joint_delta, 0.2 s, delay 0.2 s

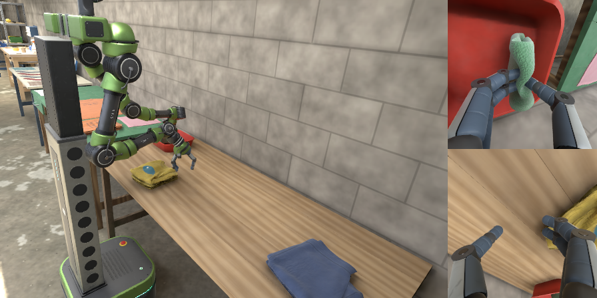R joints -6 -26 127 -31 -67 -129, 380 -242 132, 13 0 -99, -76 64 -10, 65, tips 0 -42 146, 12 40 147, -12 41 147. L joints -3 28 58 -65 -89 -82, 636 349 114, 5 42 -91, -2 91 42, 2, tips 0 10 142, 12 -10 144, -12 -9 144. Torso joints 726. Base. Camera -397 -1404 850, 62 68 -39, 76 -65 7

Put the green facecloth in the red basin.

R500500500500500500501t500499500i500500500m500501500 L472525401501506580498t500479488i500517492m500516493 B500500500
